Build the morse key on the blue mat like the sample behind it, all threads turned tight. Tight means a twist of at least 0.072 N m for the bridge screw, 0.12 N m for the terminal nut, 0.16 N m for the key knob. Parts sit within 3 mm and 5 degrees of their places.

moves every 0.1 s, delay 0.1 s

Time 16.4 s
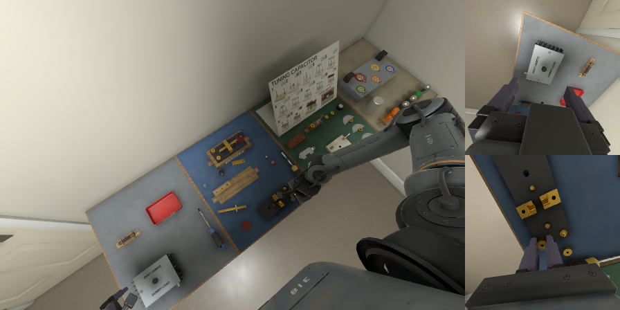C568 R568732293500600500457500590018e613603311 L426686203501599514431490572094e494640147 E464569

R500501500500547500500
R500501500500554500500e504502496
R500501500500555500500
R500501500500556500500
R500501500500556500500
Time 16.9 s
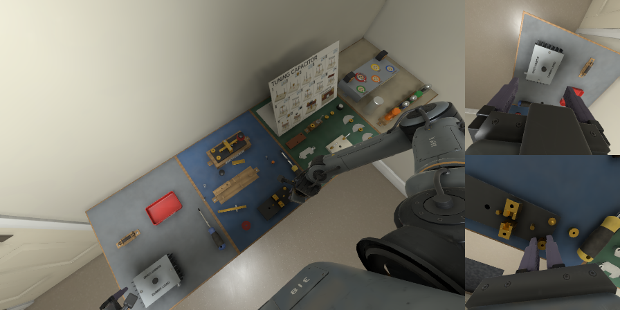C568 R568732293500600500541500591018e615603309 L426686203501599514431490572094e494640147 E464569

R500501500500555500500
R500501500500555500500
R500501500500556500500
R500501500500556500500
R500501500500555500500
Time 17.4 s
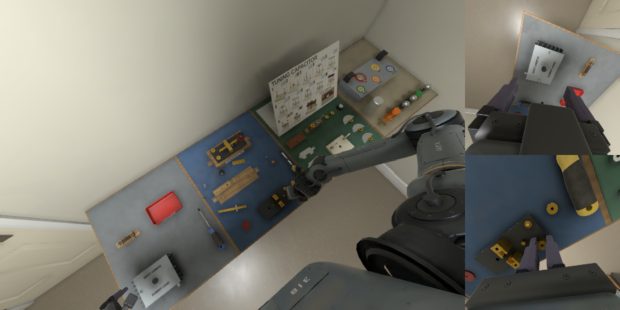C568 R567732293500600500599500510018e618605305 L426686203501599514431490572094e494640147 E464569

R500501500500555500500e503503495
R500501500500556500500
R500501500500556500500
R500501500500555500500
R500501500500555500500
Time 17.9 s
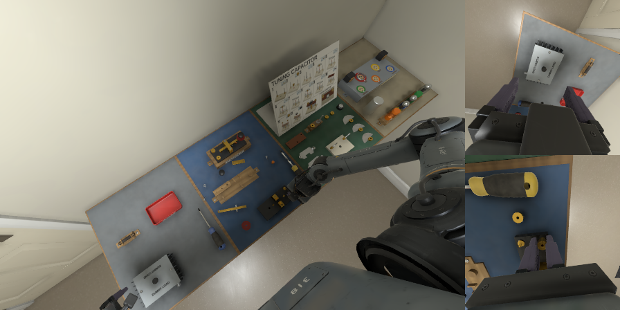C568 R567732293500600500559500419018e621607302 L426686203501599514431490572094e494640147 E464569

R500501500500556500500
R500501500500556500500e502503495
R500501500500555500500
R500501500500555500500
R500501500500556500500
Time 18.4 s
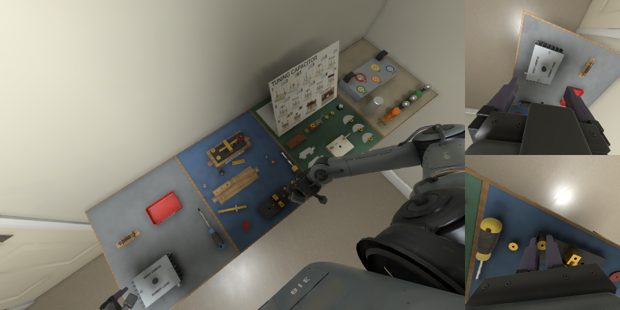C568 R567732293500600500460500409018e623608298 L426686203501599514431490572094e494640147 E464569

R500501500500556500500
R500501500500555500500
R500501500500555500500
R500501500500556500500
R500501500500555500500e503505490
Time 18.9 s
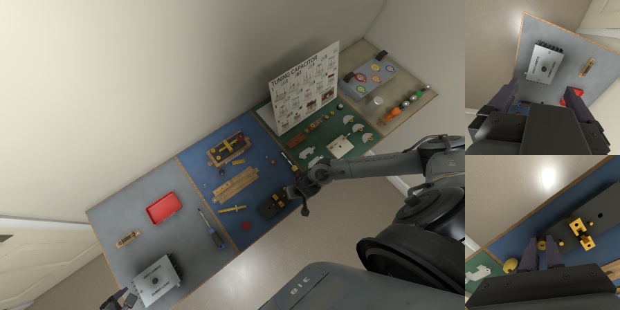C568 R567732293500600500401500490018e625611292 L426686203501599514431490572094e494640147 E464569

R500501500500555500500
R499501500500554500500
R499501500500544501500e506511476
R498501500500534501500e507517461
R498501500500529501500e504525444
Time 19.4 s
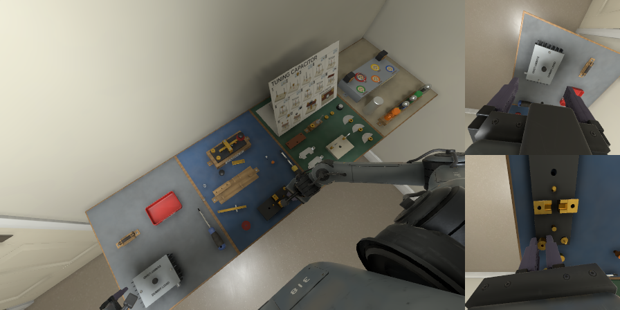C568 R567732293500600500432500573017e628614284 L426686203501599514431490572094e494640147 E464569

R499501500500526500500e499526439
R500501500500516500500
Re498505486
R500501500
hold
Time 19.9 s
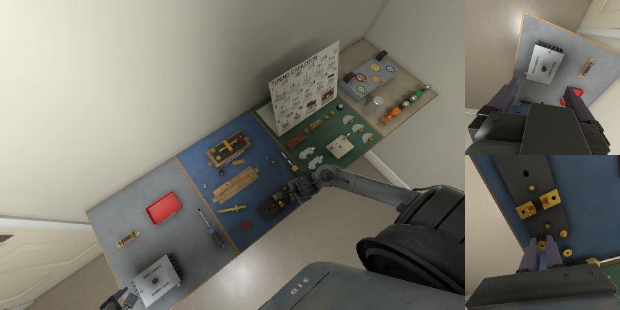C568 R567732293500600500457500590017e628623263 L426686203501599514431490572094e494640147 E464569

R500501500500500500510
hold
hold
hold
R500500500500495500500e500500499
